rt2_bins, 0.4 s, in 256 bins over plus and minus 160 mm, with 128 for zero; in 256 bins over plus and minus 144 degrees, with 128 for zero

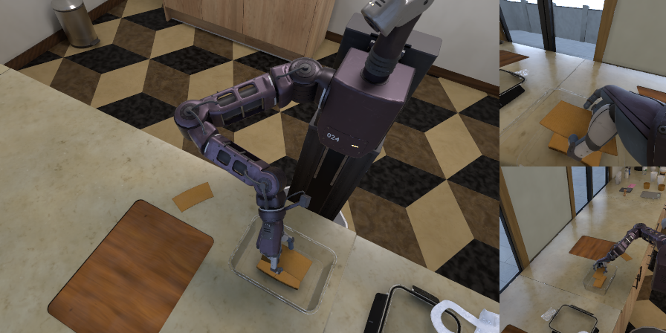R 460 -10 105, 0 54 -84, 100 -1 -1, 34, tips 13 8 97, 13 70 97, 5 38 53, -8 36 47, -19 35 43. Camera 717 -17 841, -51 -22 -83, -46 88 5

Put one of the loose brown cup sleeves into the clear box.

0 128 127 109 128 128 128 196 128 128 128 128 128 128 128 128 128 128 128 128 128 128 128
